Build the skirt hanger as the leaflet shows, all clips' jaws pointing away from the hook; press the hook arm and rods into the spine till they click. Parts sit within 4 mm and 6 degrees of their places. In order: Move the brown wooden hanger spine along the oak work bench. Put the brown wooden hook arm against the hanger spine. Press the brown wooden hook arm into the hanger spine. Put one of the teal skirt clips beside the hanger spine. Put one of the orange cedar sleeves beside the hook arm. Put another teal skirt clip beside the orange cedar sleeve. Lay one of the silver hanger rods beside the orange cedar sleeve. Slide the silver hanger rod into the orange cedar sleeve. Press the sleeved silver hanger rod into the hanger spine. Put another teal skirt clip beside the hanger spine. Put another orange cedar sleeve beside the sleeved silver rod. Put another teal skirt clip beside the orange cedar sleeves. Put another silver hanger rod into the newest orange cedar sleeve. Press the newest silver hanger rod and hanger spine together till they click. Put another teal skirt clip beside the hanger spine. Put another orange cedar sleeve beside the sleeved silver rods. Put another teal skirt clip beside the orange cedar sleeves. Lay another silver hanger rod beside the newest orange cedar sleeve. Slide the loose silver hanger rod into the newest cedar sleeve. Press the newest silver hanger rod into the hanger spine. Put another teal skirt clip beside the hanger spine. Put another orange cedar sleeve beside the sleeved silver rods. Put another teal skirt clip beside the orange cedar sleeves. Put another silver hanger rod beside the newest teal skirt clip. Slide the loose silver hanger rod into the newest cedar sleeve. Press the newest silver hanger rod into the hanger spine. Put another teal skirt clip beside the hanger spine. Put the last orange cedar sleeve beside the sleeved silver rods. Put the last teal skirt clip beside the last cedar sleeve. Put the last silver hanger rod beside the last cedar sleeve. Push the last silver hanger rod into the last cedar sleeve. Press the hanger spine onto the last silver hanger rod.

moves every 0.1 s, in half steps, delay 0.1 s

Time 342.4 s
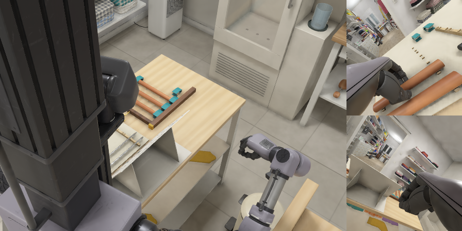C547 R576772464467587538443450565000t514540624i521550625m505550624r488541560l473539555e564773372 L399851458500600500578500438021t515471624i522436625m505436626r489460566l473462560e393798365

L500466500i499513495l500500497
L500440506500502500500t503475490i499514495m500514494r500500497
L498440533500512500500t502477492i499513496m500513495r500500497l500500498
L496450565500522500500t502478492i499512496l500500498
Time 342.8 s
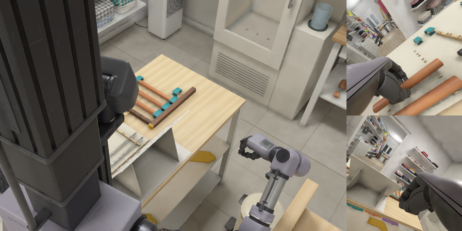C547 R576772463467587538443450565000t514540624i521550625m505550624r488541560l473539555e564773372 L399844459500600500578500437017t515468624i522436625m505436625r489460563l473462557e393798365

L496470590500530500500t502480493i499511497m500511496r500500497l500500498
L495490602500534500500t502482494i499510497m500510496l500500498
L495498604500536500500t502483494i499509497m500509496r500499497l500499498
L495498602500536500500t502485495i499508497l500499498
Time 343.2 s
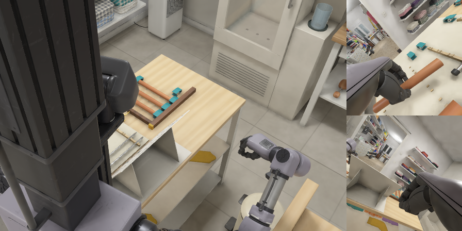C547 R576772464467587538443450565000t514540624i521550625m505550624r488541560l473539555e564773372 L398838477500600500563500422017t515469624i522436625m505437625r489460559l473462555e381801382

L495500602500536500500t502486496i499508498m500508497r500499498l500499498
L495500596502534500500t502485496r500499498l500499498
L497498563502520500500t502482494i499509497m500509496
L499500519i499509497r500499499l500499499
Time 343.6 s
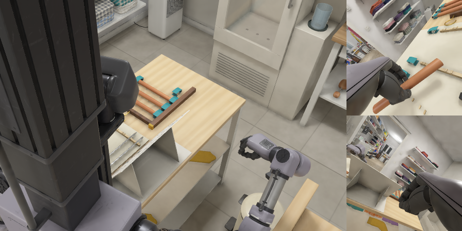C547 R576772464467587538443450565000t514540624i521550625m505550624r488541560l473539555e564773372 L397837499500600500540500408018t515470624i522436625m505437625r488459557l473461552e371798402

Lt501483495r500499499
Li499508498m500508497
hold
hold
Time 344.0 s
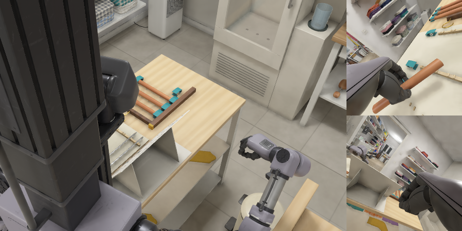C547 R576772463467587538443450565000t514540624i521550625m505550624r488541560l473539555e564773372 L397837501500600500537500407018t515469624i522437625m505437625r488457556l472460551e371797404

B502502498
L500500500500502500500t502485495 B507506493
Li499507498m500508497 B514512486
Lt502486496m500507497 B522518479
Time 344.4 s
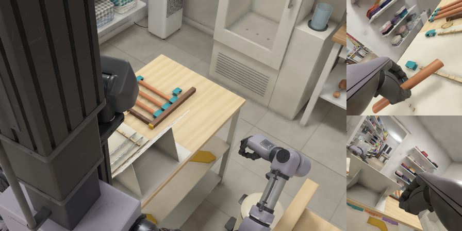C547 R577772463468587538443450566000t514540624i521550625m505550624r488541560l473539555e564773373 L398838503500600500536500407018t515469624i522436625m505437625r488457555l472460551e370797406

B529524472
Lt501485496 B535529466
B541534460
B545537456
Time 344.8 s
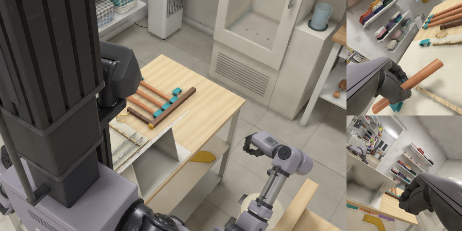C547 R582772468471587540449450570000t514540624i521550625m505550624r488541560l473539555e561773379 L406838522500600500528500404018t515470624i522436625m505437625r488457555l472460551e372797428

B549539452
B550540451
B551541450
Lt501487496 B553542449
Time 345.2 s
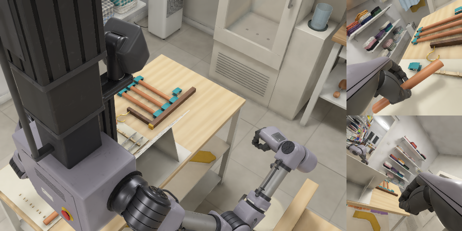C547 R592772475477587544459450576000t514540624i521550625m505550624r488541560l473539555e559773389 L426837554500600500514500401018t515469624i522436625m505437625r488457555l472460551e378797465

B552541450
Lm500506498 B549540452
B546537455
B541533460
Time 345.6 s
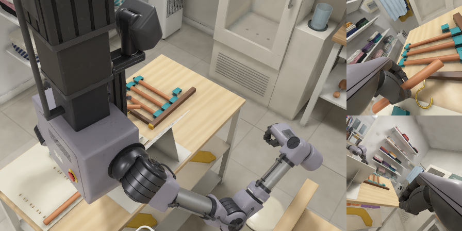C547 R604772481484587547472450582000t514540624i521550625m505550624r488541560l473539555e557773401 L452837585500600500499500400018t515470624i522436625m505437625r488457555l472460551e391797505

B535529465
B529524471
B523519477
B516514484
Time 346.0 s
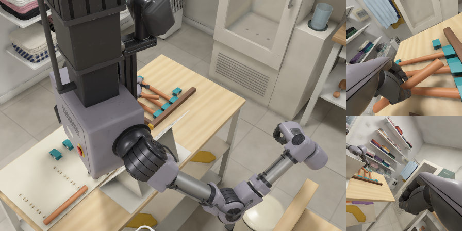C547 R612772484489587549481450585000t514540624i521550625m505550624r488541560l473539555e558773410 L473837604500600500487500401018t515470624i522436625m505437625r488457555l472460551e404797531

B509508491
hold
hold
hold
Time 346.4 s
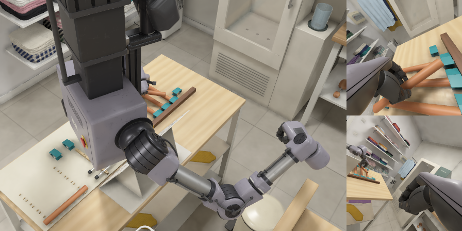C547 R615772485491587549484450585000t514540624i521550625m505550624r488541560l473539555e558773412 L480837609500600500484500401018t515470624i522436625m505437625r488457555l472460551e408797538

hold
hold
hold
hold
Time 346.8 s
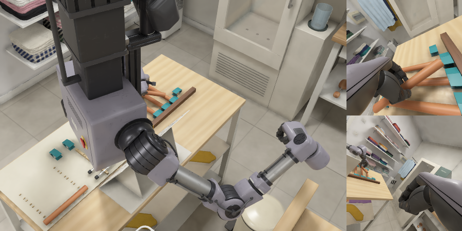C547 R615772485491587549484450585000t514540624i521550625m505550624r488541560l473539555e558773412 L480837608500600500484500401018t515470624i522436625m505437625r488457555l472460551e408797538

L517500537500514500500
L532500575500530500500
L539496594500536500500
L539498588500536500500
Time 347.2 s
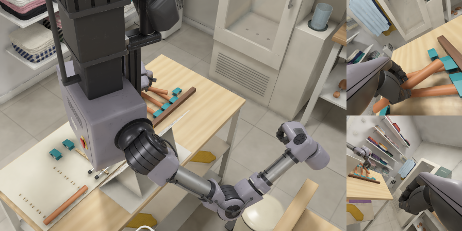C547 R615772485491587549484450585000t514540624i521550625m505550624r488541560l473539555e558773412 L484838619500600500470500405018t515470624i522436625m505437625r488457555l472460551e409795545

L538500584500534497500
L538500587500534497500
L538506587501534499500
L533520577501532499500
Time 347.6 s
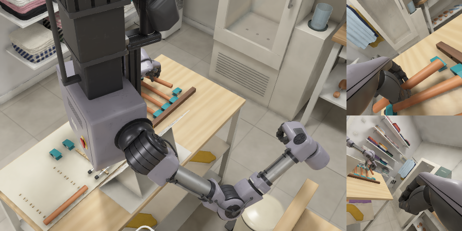C547 R615772485491587549484450585000t514540624i521550625m505550624r488541560l473539555e558773412 L492838638500600499446499416018t515470624i522436625m505437625r488457555l472460551e418790559

L522546548501520499500
L508564520503508500500
L501550501
L501520499
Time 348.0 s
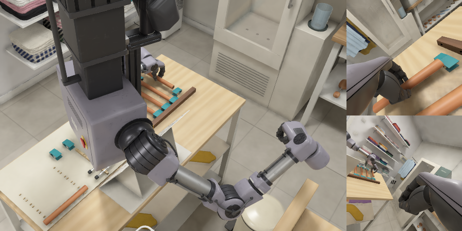C547 R615772485491587549484450585000t514540624i521550625m505550624r488541560l473539555e558773412 L496848647500600499436499424018t515470624i522436625m505437625r488457555l472460551e431788565

hold
hold
hold
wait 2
L500510500500498500500
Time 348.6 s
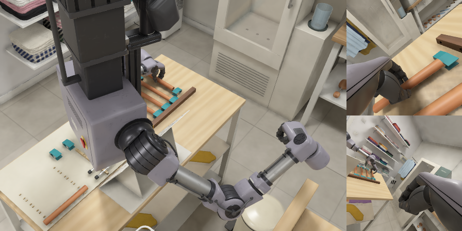C547 R615772485491587549484450585000t514540624i521550625m505550624r488541560l473539555e558773412 L496849647500600500436500423018t515470624i522436625m505437625r488457555l472460551e432789564

L501520499
L509520494499498499500
L514512489
L518504485
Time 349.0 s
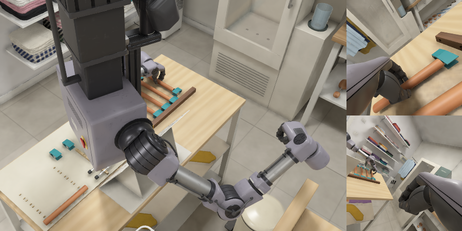C547 R615772485491587549484450585000t514540624i521550625m505550624r488541560l473539555e558773412 L497853646501600499437500422018t515470624i522436625m505437625r488457555l472460551e435790563

L521502482
L523502483
L520502486
L511502492
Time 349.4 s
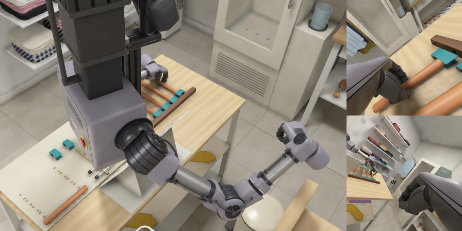C547 R615772485491587549484450585000t514540624i521550625m505550624r488541560l473539555e558773412 L501853643501600499437500422018t515470624i522436625m505437625r488457555l472460551e437791561

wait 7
Lt502486496m500507497
Lt501493498i500503499m500504499
Lt499500500i500501500m500500501
Lt500501500i500499500m500499500
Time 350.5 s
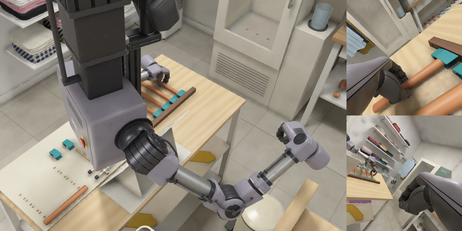C547 R615772485491587549484450585000t514540624i521550625m505550624r488541560l473539555e558773412 L503853642501600499437500423018t515470624i522436625m505437625r488457555l472460551e438791560

Li500499500
Lt500501500i500499500m500499499
Li500499500m500499500
L501500499t500503500i500497500m500496500
Lm500497500
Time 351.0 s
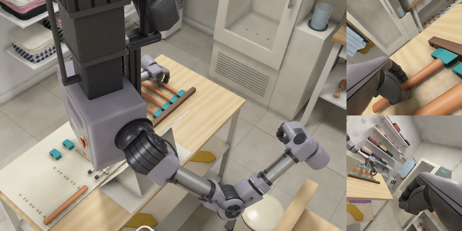C547 R615772485491587549484450585000t514540624i521550625m505550624r488541560l473539555e558773412 L503854642501600499437500422023t515472624i522434625m505435625r488457555l472460551e438791560

Lr500501503l500501502
Lr500502506l500501504
L500486500r500502508l501502505
L500464500r500502506l500502505
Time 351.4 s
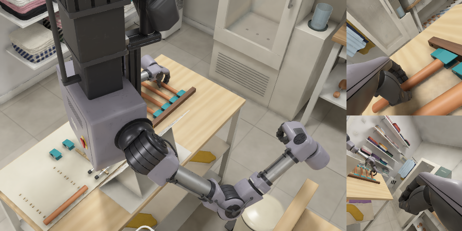C547 R615772485491587549484450585000t514540624i521550625m505550624r488541560l473539555e558773412 L503853642501600499437500422027t515474624i522432625m505432625r488459559l473461554e438791560

L494442497500498500500r500501505l500501504
L490428487500494500500r500500503l500500503
L479436470500486500500
L468466450500476500500l500500501
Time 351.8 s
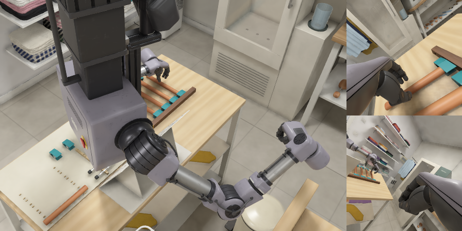C547 R615772485491587549484450585000t514540624i521550625m505550624r488541560l473539555e558773412 L501839639501600500441501419028t515474624i522432625m505432625r489460566l473462559e429791560

L459492436500470500500
L457502433501468501500
L455502435501468501500
L457502433500468500500
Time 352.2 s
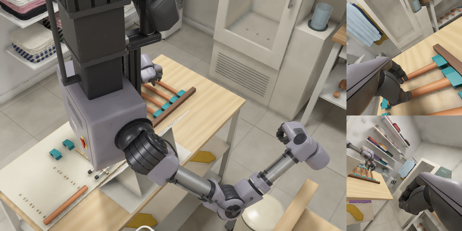C547 R615772484491587549484450585000t514540624i521550625m505550624r488541560l473539555e558773412 L493837626501600501459502409028t515474624i522432625m505432625r489460566l473462559e420794553

L455502432500468500500
L457502433500468500500
L466502449501474501500
L485502476
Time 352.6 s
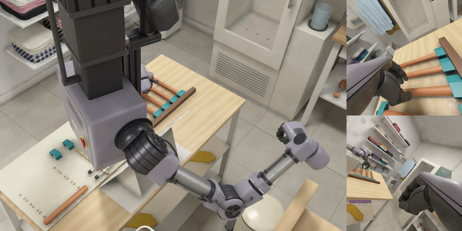C547 R615772484491587549484450585000t514540624i521550625m505550624r488541560l473539555e558773412 L483837612501600503481503402028t515474624i522432625m505432625r489460566l473462559e412798541

hold
hold
hold
hold
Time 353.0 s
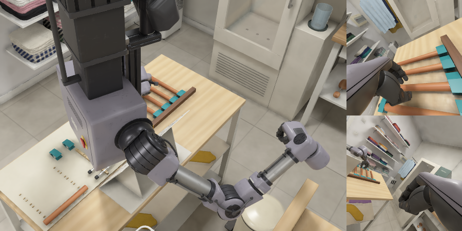C547 R615772485491587549484450585000t514540624i521550625m505550624r488541560l473539555e558773412 L482837611500600503484503401028t515474624i522432625m505432625r489460566l473462559e411799538

hold
L499500499
hold
hold
hold
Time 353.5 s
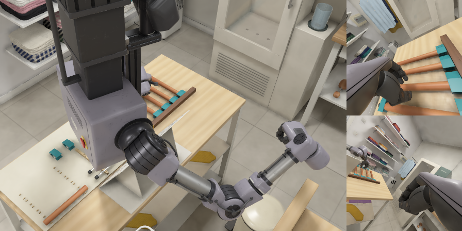C547 R615772485491587549484450585000t514540624i521550625m505550624r488541560l473539555e558773412 L482838610500600503484503401028t515474624i522432625m505432625r489460566l473462559e411799537

B499499501
B495497508
B488494520
L497502497 B479489534
B470484547
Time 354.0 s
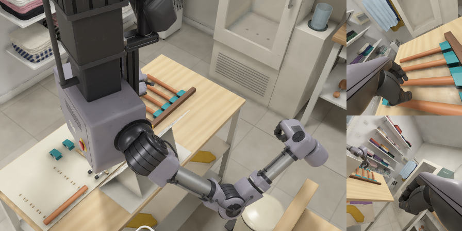C547 R612772488489587549480450584000t514540624i521550625m505550624r488541560l473539555e558773413 L474837608500600503488503401028t515474624i522432625m505432625r489460566l473462559e408799534

B464481557
B460478566
B457476571
B456475572
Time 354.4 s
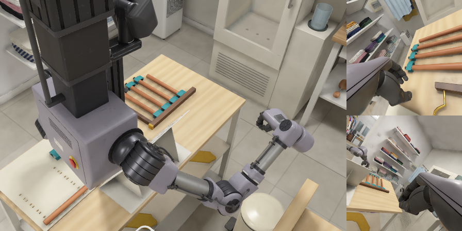C547 R595772500480587546465450579000t514540624i521550625m505550624r488541560l473539555e556773416 L437838593500600502507503400028t515474624i522432625m505432625r489460566l473462559e388799510

B458476569
B460477567
B463479560
B469483550
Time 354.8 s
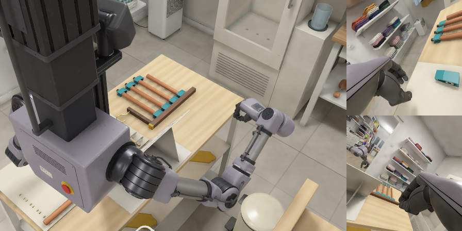C547 R574772510471587540449450570000t514540624i521550625m505550624r488541560l473539555e553773420 L400838567499600502527502404028t515474624i522432625m505432625r489460566l473462559e368798475

B477488538
B485492524
B494497511
hold
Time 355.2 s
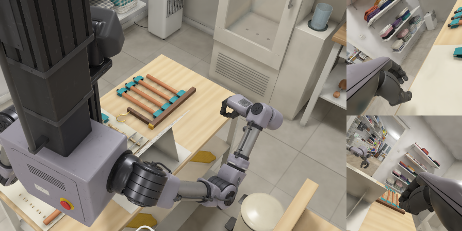C547 R563772512467587537442450565000t514540624i521550625m505550624r488541560l473539555e552773421 L385838552499600502537503407028t515474624i522432625m505432625r489460566l473462559e361799454

hold
hold
hold
hold
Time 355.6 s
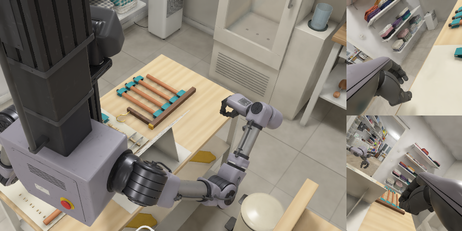C547 R563772513467587537442450565000t514540624i521550625m505550624r488541560l473539555e552773422 L385838553499600502537503407028t515474624i522432625m505432625r489460566l473462559e361799454

hold
L499500461500484500500t500501500i500499500m500499500
L498500422502470501500t500505500i500495500m500495500
L498502406502466501500t500508500i501492500m500492500
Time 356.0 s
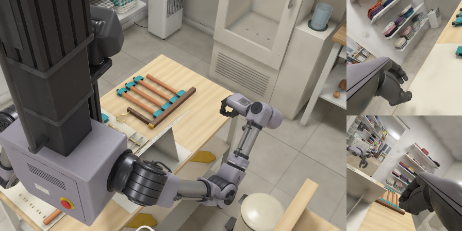C547 R563772513467587537442450565000t514540624i521550625m505550624r488541560l473539555e552773422 L385838544498600503547504412030t515476624i522430625m505430625r489460566l473462559e364800447

L497500410500464500500t500511500i501490500m500490500
L497500410500462500500t500512500i501489500m500489500
L497502410500464502500
L496514417500468502500t500505500
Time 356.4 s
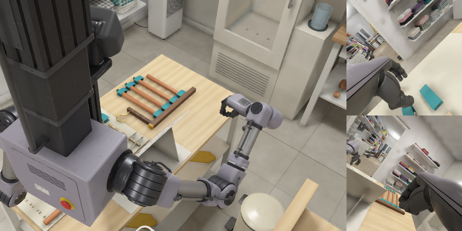C547 R563772513467587537442450565000t514540624i521550625m505550624r488541560l473539555e552773422 L384838527497600503567504426053t515487624i524419625m505419625r489460566l473462559e370801434

L498522431500472502500
L498516459500484502500
L499506486500494500500
hold
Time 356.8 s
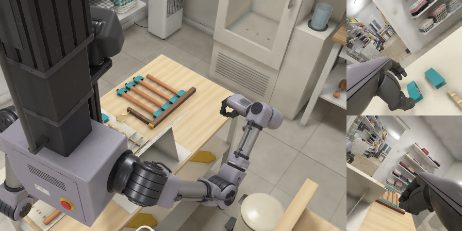C547 R564772513467587537442450565000t514540624i521550625m505550624r488541560l473539555e552773422 L384841514496600503578506438058t515490624i524417625m505417625r489460566l473462559e377800421

hold
L502500500
hold
hold
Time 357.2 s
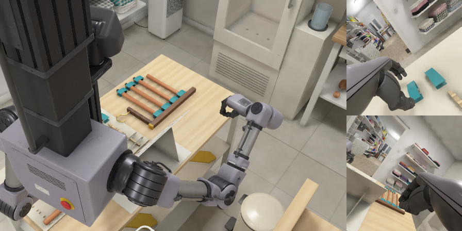C547 R563772513467587537442450565000t514540624i521550625m505550624r488541560l473539555e552773422 L384841515496600503578505438058t515490624i524417625m505417625r489460566l473462559e377800421

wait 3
L499500502
hold
L500500502
hold
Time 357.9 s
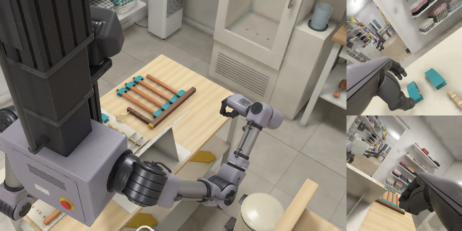C547 R563772513467587537442450565000t514540624i521550625m505550624r488541560l473539555e552773422 L383841515496600503578505438058t515490624i524417625m505417625r489460566l473462559e377800421

hold
L500520500
L500542500
L498548499
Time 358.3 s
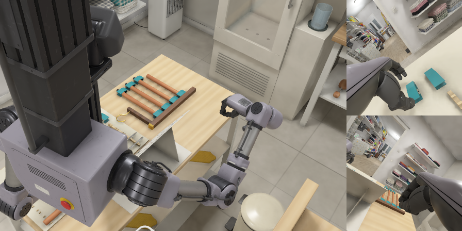C547 R563772513467587537442450565000t514540624i521550625m505550624r488541560l473539555e552773422 L384844515496600503578505438058t515490624i524417625m505417625r489460566l473462559e377800421

L498544500
L498526500
L500508500
hold
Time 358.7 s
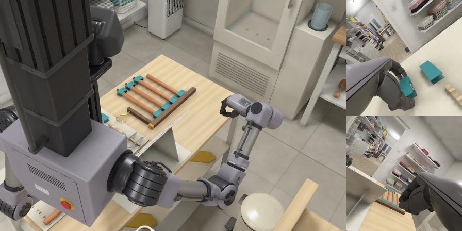C547 R563772513467587537442450565000t514540624i521550625m505550624r488541560l473539555e552773422 L383851515496600503578505438058t515490624i524417625m505417625r489460566l473462559e377800421

L500500500
Lt500497500i500502500m500502500
Lt500494500i500505500m500505500
hold
Lt500495500i500505500m500505500
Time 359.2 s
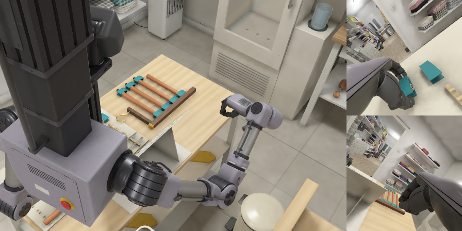C547 R563772513467587537442450565000t514540624i521550625m505550624r488541560l473539555e552773422 L383851515496600503578505438052t515487624i524420625m505420625r489460566l473462559e377800421

Lt500496500i500505500m500505500
Lt500501500i500501500m500501500
Lt501496500i500501500m500501500r500500499
Lt501492499i500502499m500502499r500500497l500500497
L500494500
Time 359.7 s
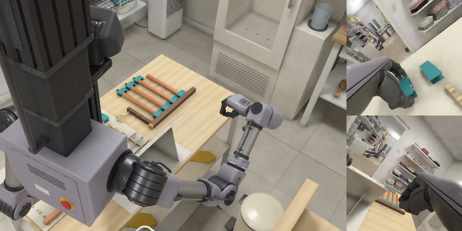C547 R563772513467587537442450565000t514540624i521550625m505550624r488541560l473539555e552773422 L383851515496600503578505438048t515485625i523422626m505422626r489460565l473462559e377800421

L500466500t500492499i500504500m500504499r500500497
L499440504500502500500t500494499i500505500m500505499r500500497l500500498
L488438528500512500500l500500498
L476450555500522500500r500500497l500500498
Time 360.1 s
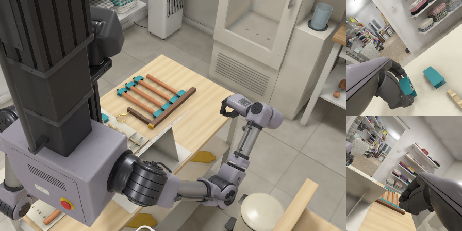C547 R564772513467587537442450565000t514540624i521550625m505550624r488541560l473539555e552773422 L383843516496600503577505437046t515483624i523422626m505422625r489460561l473462556e377800421

L463470577500530500500
L458488588500534500500m500504499r500499498l500499498
L456498591500536500500
L458500588500536500500
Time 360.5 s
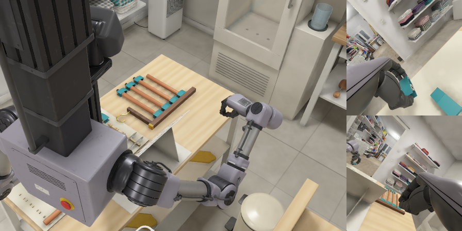C547 R563772513467587537442450565000t514540624i521550625m505550624r488541560l473539555e552773422 L375838533497600504560505420046t515484624i523423625m505423625r488459559l473462554e357797436

L458500590500536500500r500499499l500499499
L461498586502534500500
L475498551502520500500
L492500516
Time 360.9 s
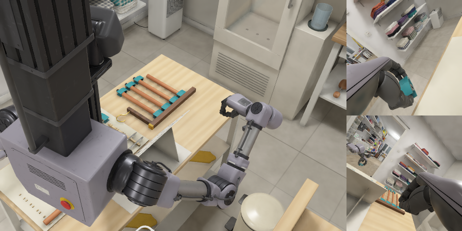C547 R563772513467587537442450565000t514540624i521550625m505550624r488541560l473539555e552773422 L366837552498600504538505407046t515484624i523423625m505423625r488458558l472461552e337784454

hold
L501502498502500500500
hold
hold
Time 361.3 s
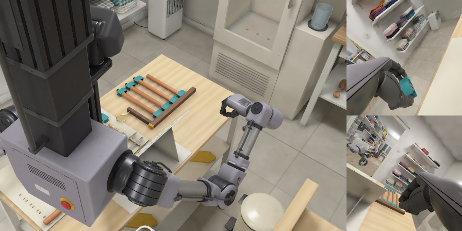C547 R563772513467587537442450565000t514540624i521550625m505550624r488541560l473539555e552773421 L366837552498600505537506407046t515484624i523423625m505423625r488458558l472461552e337784454

L500500500 B501500499
B506503492
B516507480
B527511465
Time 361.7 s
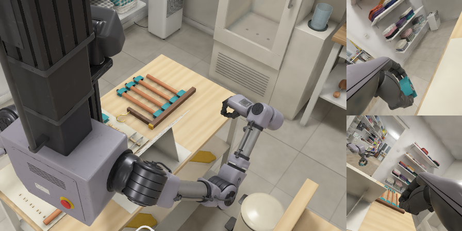C547 R565772512468587538444450566000t514540624i521550625m505550624r488541560l473539555e552773422 L368838555498600505536505407046t515484624i523423625m505423625r488458558l472461552e337784456

B537514453
B545517443
B552519435
B556520430
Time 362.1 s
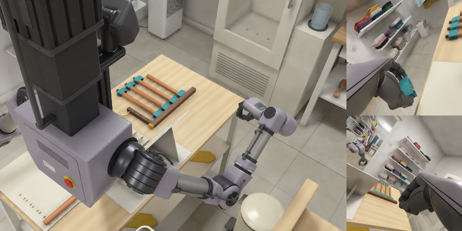C547 R582772510474587543454450574000t514540624i521550625m505550624r488541560l473539555e555774422 L394838582499600506521506402046t515484624i523423625m505423625r488458558l472461552e347784485

B557520428
B556519429
B551518435
B544516444
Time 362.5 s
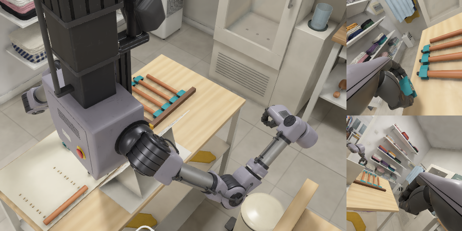C547 R606772503484587547471450582000t514540624i521550625m505550624r488541560l473539555e560774422 L438837614500600506499506400046t515484624i523423625m505423625r488458558l472461552e371784529

B536514453
B527510465
B516506479
hold
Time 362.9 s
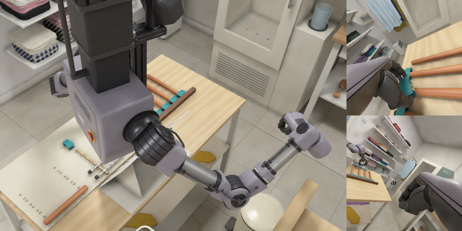C547 R620772495490587549482450585000t514540624i521550625m505550624r488541560l473539555e563773421 L468837628501600506486506401046t515484624i523423625m505423625r488458558l472461552e392784555

hold
hold
hold
hold
